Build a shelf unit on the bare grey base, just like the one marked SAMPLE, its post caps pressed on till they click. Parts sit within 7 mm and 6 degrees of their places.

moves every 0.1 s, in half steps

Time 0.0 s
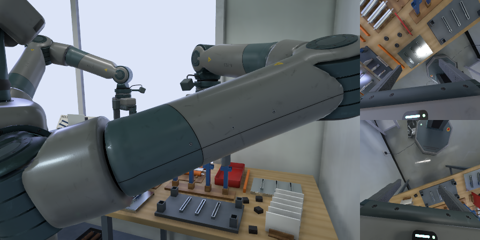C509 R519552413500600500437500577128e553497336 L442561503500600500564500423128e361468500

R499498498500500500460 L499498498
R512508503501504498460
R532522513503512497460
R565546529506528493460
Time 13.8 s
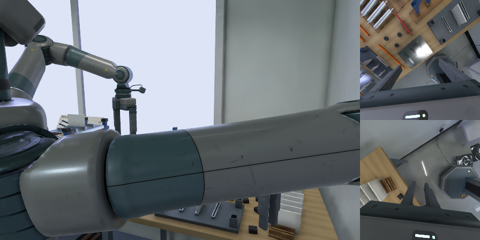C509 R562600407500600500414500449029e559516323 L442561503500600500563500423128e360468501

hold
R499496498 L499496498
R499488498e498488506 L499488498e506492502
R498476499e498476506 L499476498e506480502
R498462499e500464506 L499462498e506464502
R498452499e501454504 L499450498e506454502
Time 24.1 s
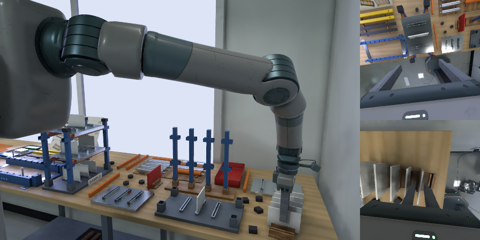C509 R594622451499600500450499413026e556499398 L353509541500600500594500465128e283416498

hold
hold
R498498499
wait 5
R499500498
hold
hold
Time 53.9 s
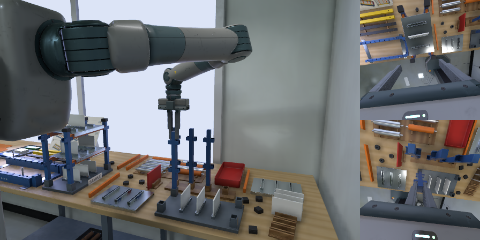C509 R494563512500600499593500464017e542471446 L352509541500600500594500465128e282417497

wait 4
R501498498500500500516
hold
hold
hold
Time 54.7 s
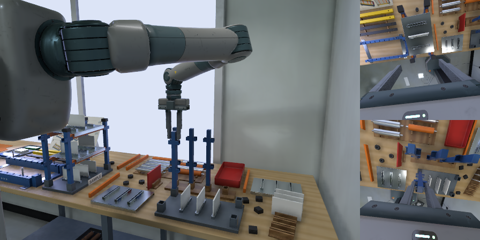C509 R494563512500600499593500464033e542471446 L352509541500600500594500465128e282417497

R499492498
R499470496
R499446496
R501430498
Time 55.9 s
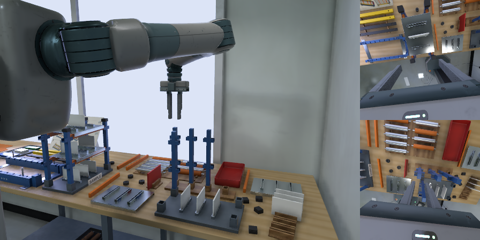C509 R494544536499600499593500464033e531464459 L352509541500600500594500465128e282417497

R503526526
R502524507
hold
hold
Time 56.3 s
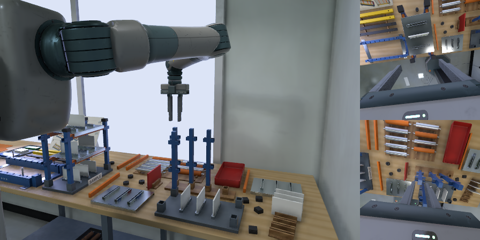C509 R495548540500600500593500464033e529466462 L352509541500600500594500465128e282417497

hold
hold
hold
hold
R501498496
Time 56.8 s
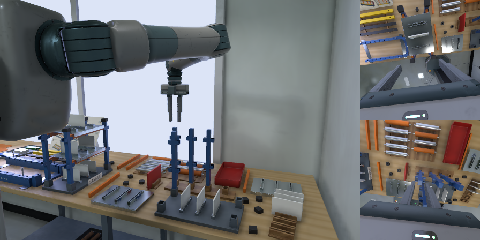C509 R495548540500600500593500464033e529466462 L352509541500600500594500465128e282417497

R504498495
hold
hold
hold
R501502496
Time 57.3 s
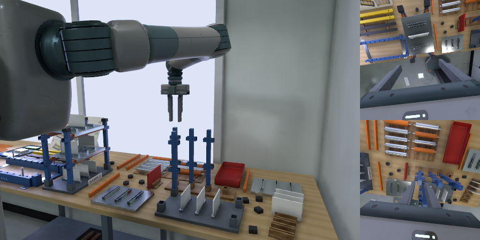C509 R495548540500600500593500464033e529466462 L352509541500600500594500465128e282417497

R499518496
R497540495500498500500
R497558495
R499568496
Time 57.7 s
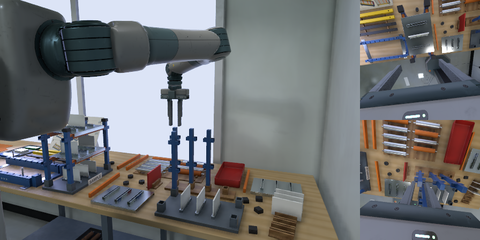C509 R495555539500600500594500465033e529469462 L352509541500600500594500465128e282417497

R499564498
R501552498
R501532496
hold
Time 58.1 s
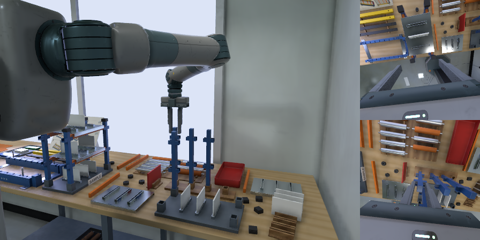C509 R495563539500600500594500465033e529474463 L352509541500600500594500465128e282417497

R499504496
R499500496500500500467
R501500498
R501500498
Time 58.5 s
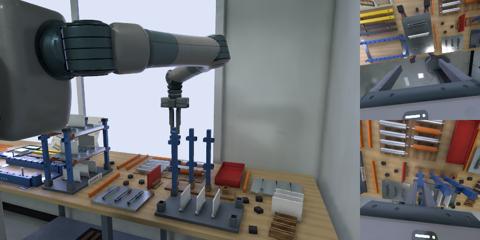C509 R495563539500600500594500465017e529475463 L352509541500600500594500465128e282417497

hold
hold
hold
R501476496
R501448498
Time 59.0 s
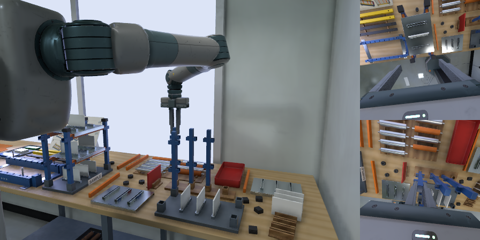C509 R495563539500600500594500465017e529475463 L352509541500600500594500465128e282417497

R501416498e496452499
R497402495
R494406486501500498500
R492418471
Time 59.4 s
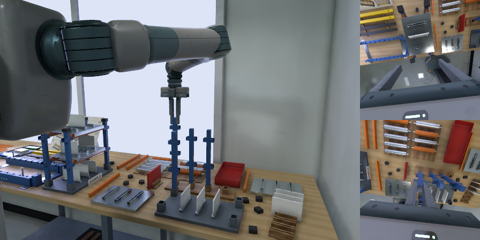C509 R494549539500600500594500465017e529466462 L352509541500600500594500465128e282417497

R504422443
R522420415
R563422395
R602430389
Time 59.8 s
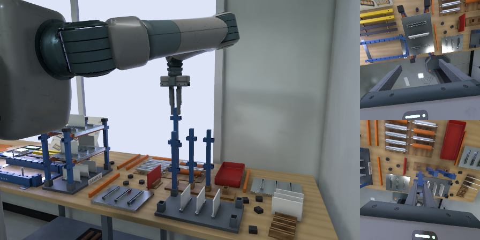C509 R497537528501600500594499465017e536459452 L352509541500600500594500465128e282417497

R635444395
R654458404499502502500e566500375
R664474411e556508381
R667486414e548514389
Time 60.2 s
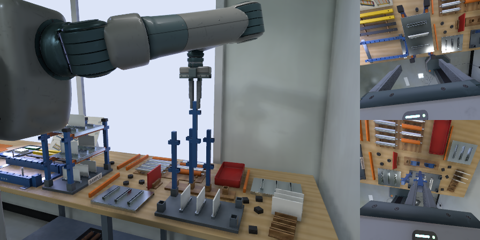C509 R521529512500600500594500465017e548458430 L352509541500600500594500465128e282417497

R666502413e541526397
R660520412e536532402
R646546408499502498500e530540407
R628568407e525542411
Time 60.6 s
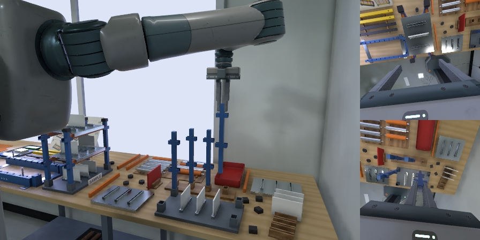C509 R545531500500600500593501465017e555463412 L352509541500600500594500465128e282417497

R598582417
R566582433
R535572458
R515558477
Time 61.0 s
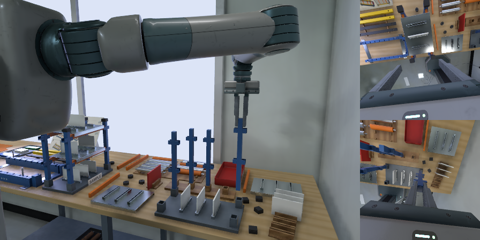C509 R561546486500600500593500464017e557470401 L353509541500600500594500465128e282417497

R503534490
R497516497
hold
R497498497
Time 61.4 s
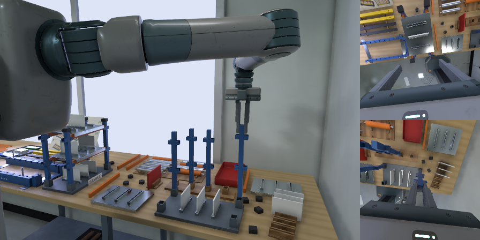C509 R562551485500600499593499464017e558472401 L353509541500600500594500465128e283417497

hold
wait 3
R496496501
hold
hold
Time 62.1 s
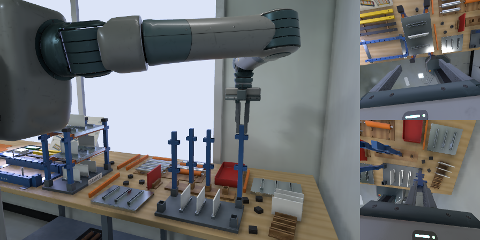C509 R562551485500600499593499464017e558472401 L353509541500600500594500465128e283417497

R496496499
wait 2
R497498497
R497502497
R495506496
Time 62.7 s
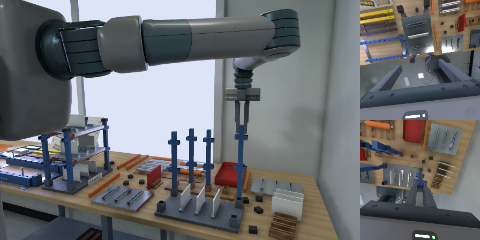C509 R561551485500600499593499464017e558472401 L353509541500600500594500465128e283417497

R497510497
R497510497
R499510498
R499510498
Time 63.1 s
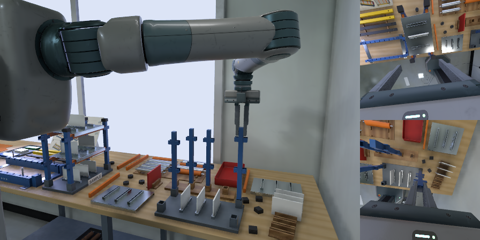C509 R561553485500600499593499464017e558472401 L353509541500600500594500465128e283417497

R499510498
R499510498
R499510498
R499510498
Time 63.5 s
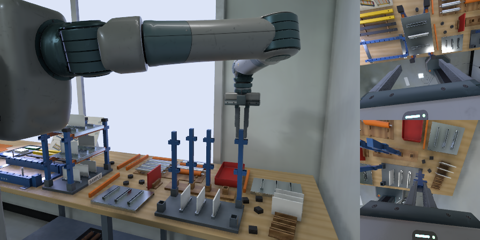C509 R561555485500600500593499464017e558473401 L353509541500600500594500465128e283417497

R499510498
R499510498
R499510498
R497510497
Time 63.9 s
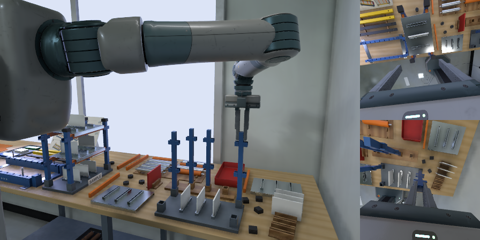C509 R562558485500600500593500464017e558474401 L353509541500600500594500465128e283417497

R496510499
R496510499
R499510498
R499510498
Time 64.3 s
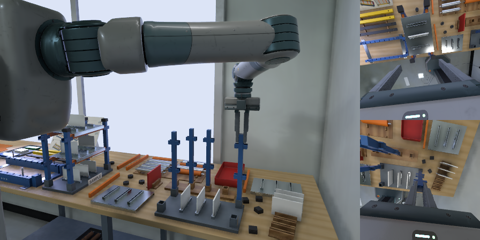C509 R562560485500600500593499464017e558475402 L353509541500600500594500465128e283417497

R499510498
R497510497
R496510499
R496508499
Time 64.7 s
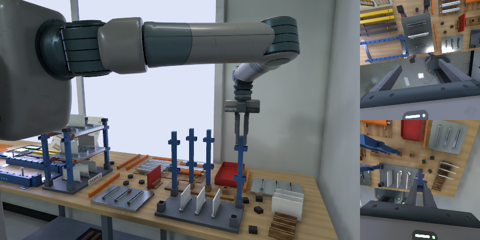C509 R561562485500600500593500464017e558476402 L353509541500600500594500465128e283417497

hold
R499500498
hold
hold
R499502498499500502516
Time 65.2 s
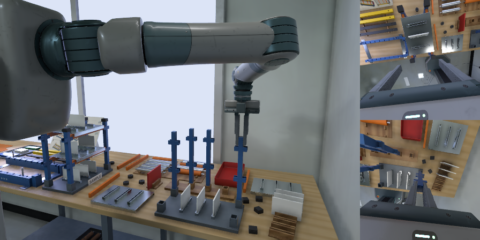C509 R561562485500600500593500464017e558476402 L352509541500600500594500465128e283417498

hold
hold
hold
R499484498
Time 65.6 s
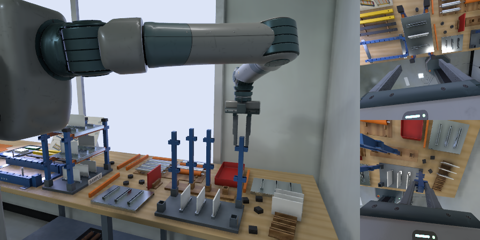C509 R562563485500600499593500464033e558476402 L353509541500600500594500465128e283417498

R499460498
R499438498e499476498
R498424499e498470493
R488426507501492498504
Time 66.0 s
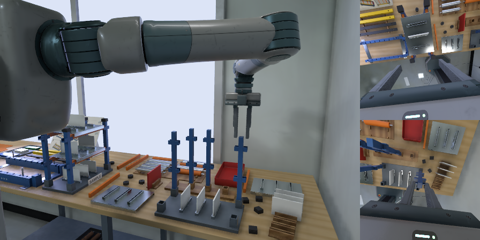C509 R562555485500600500593500464033e558473401 L353509541500600500594500465128e283417497

R470440525501478498500
R445450549500458500500
R419456573500436500500
R405454588500418500500
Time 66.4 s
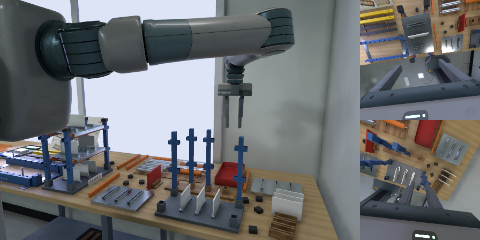C509 R553545494500600500599500489037e556469407 L353509541500600500594500465128e283417497

R399456592500406500500
R402462589502402501500e470474600
R408472582502400501500
R411484581502400501500
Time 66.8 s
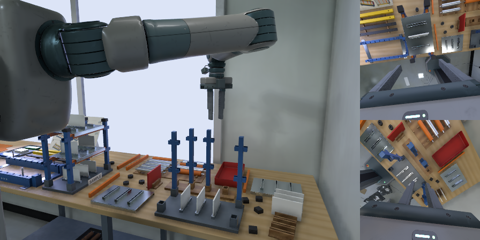C509 R537540509500600500590500543037e552465422 L352509541500600500594500465128e283417497

R410498585500398500500
R406510590499402502500
R406516592499410502500
R414518584502424501500
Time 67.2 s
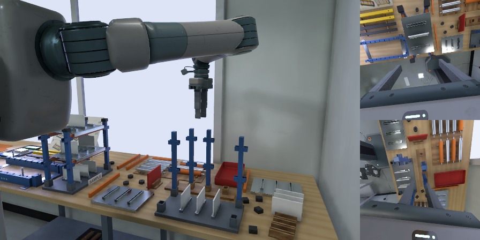C509 R524541522500600500559501580037e545466439 L352509541500600500594500465128e283417497

R427518567502442501500e452506582
R450522544502460501500e465510559
R473528523
R490530507
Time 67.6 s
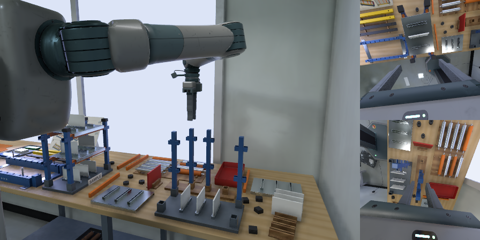C509 R514546532499600500535501594037e539467450 L352509541500600500594500465128e282417497

hold
hold
R501502498
hold
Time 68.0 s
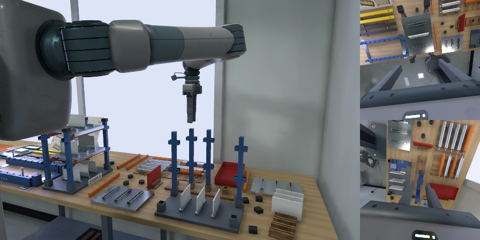C509 R514548532499600500534500594037e539469450 L352509541500600500594500465128e282417497

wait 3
R501498496
R502500494
hold
hold
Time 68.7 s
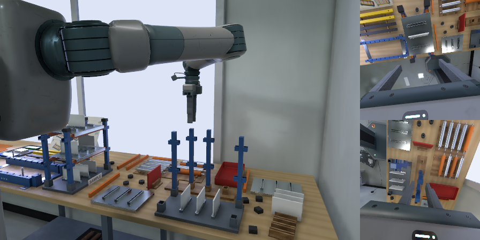C509 R514548532499600500534500594037e539469450 L352509541500600500594500465128e282417497

R501498498
hold
hold
R498518499501502498500
R498540501501506498500
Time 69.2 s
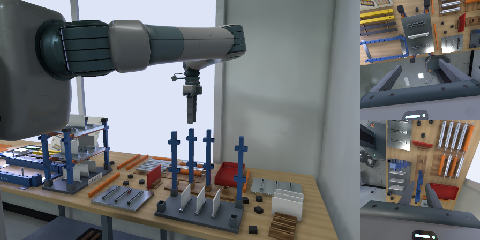C509 R514549532500600500535500594037e539469450 L352509541500600500594500465128e282417497

R498560501
R500570500
R501574498
R501574498
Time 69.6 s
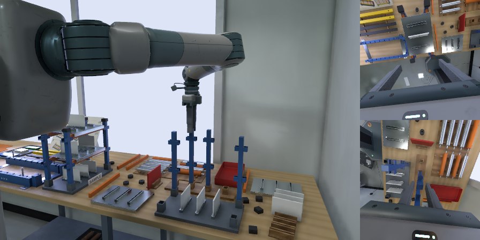C509 R514561532500600500537500593037e539475452 L352509541500600500594500465128e282417497

R501566498500500500500
R499554498
R499534498
hold
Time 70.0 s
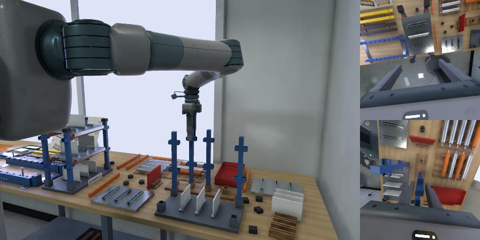C509 R514570532500600500537500593037e538480453 L352509541500600500594500465128e282417497

hold
R501500496500500500463
hold
hold
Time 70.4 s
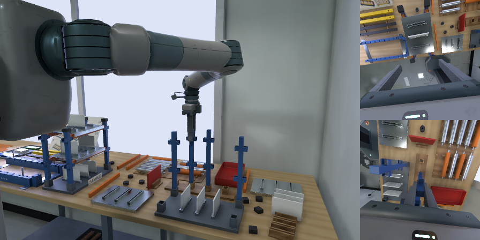C509 R514570532500600500537500593021e538480453 L352509541500600500594500465128e282417497

R501500498
hold
R499500498
hold
hold
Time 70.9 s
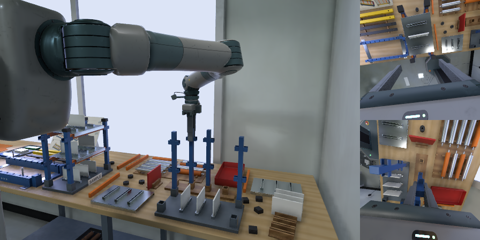C509 R514570532500600500537500593022e538481453 L352509541500600500594500465128e282417497

hold
R501476496
R501448498
R501418498e501458496
R497402497e499448498
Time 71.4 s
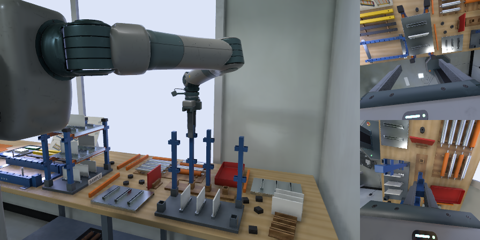C509 R514564532500600499537501593022e538477452 L353509541500600500594500465128e282417497

R488408497
R469422498
R436438499
R401446497
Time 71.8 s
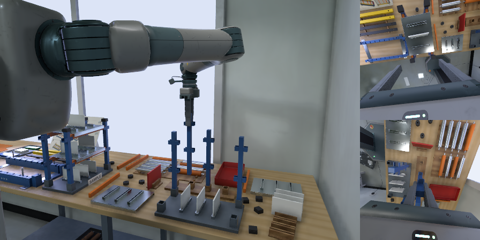C509 R510551532500600500537500593022e538470452 L352509541500600500594500465128e282417497

R379456489
R375460479
R386468468e474474526
R401472460
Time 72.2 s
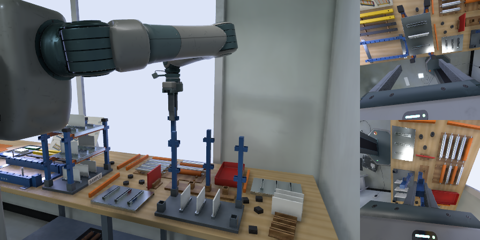C509 R491544530501600500537500593022e533465457 L352509541500600500594500465128e282417497

R417478450
R427482440
R441488427
R452494418
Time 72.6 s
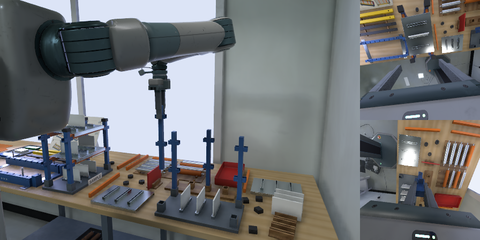C509 R478541521501600500537500593022e533462457 L352509541500600500594500465128e282417497

R469500410500498500500
R483504404e527496464
R499512394e537500450
R512520385e544506438
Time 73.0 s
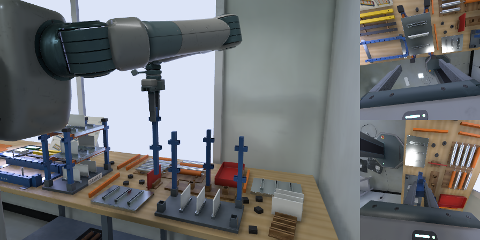C509 R474542507501600501536499593022e537461451 L352509541500600500594500465128e282417497

R525530374e553518423
R535538369e555526414
R538546380e550532417
R533548403
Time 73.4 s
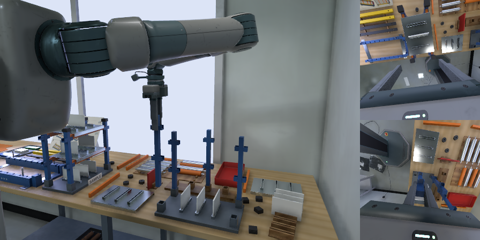C509 R478547489501600501536499593022e546465437 L352509541500600500594500465128e282417497

R522550438
R511546468
R503534488
hold
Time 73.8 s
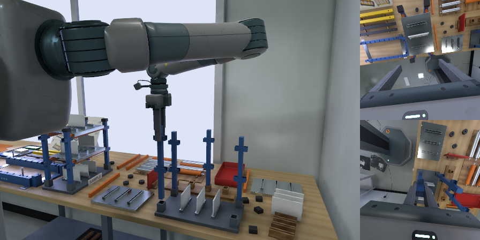C509 R481556479500600500536500593022e549470432 L352509541500600500594500465128e283417497

hold
hold
hold
R499500496
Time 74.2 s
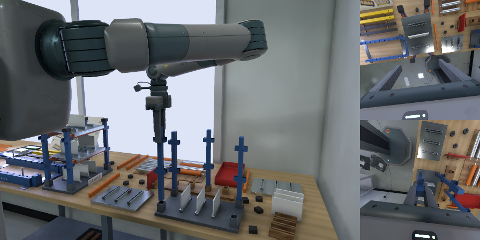C509 R481557479501600500536500593022e549470432 L352509541500600500594500465128e282417497

R497504497
R497508497
R497510497
R499512498
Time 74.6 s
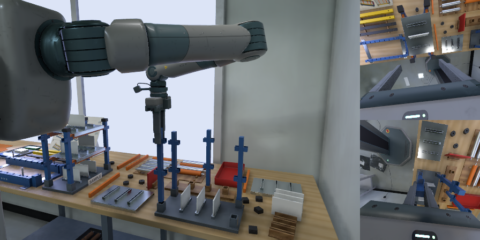C509 R481558479501600500536500593022e549471433 L352509541500600500594500465128e283417497

R499512496
R501512496
R501512496
R499512498
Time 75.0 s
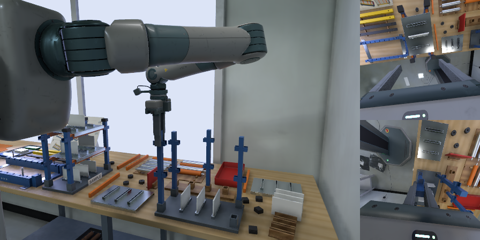C509 R481561479501600500536500593022e549473433 L352509541500600500594500465128e282417497

R499512498
R499512498
R501514498
R501514498
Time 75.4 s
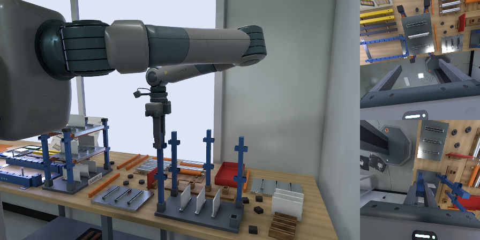C509 R481563479501600500536500593022e549474433 L352509541500600500594500465128e282417497

R499514498
R499512498
R499512498
R499512498e501502502
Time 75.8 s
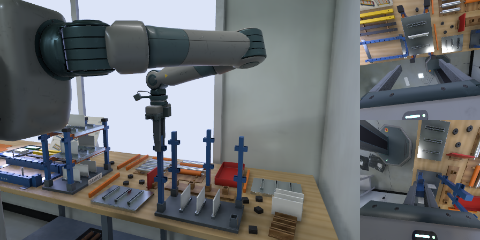C509 R481566479501600500536500593022e549476434 L352509541500600500594500465128e282417497

R501512498e499504504
R501512498e499504504
R499512498e501506502
R499510498
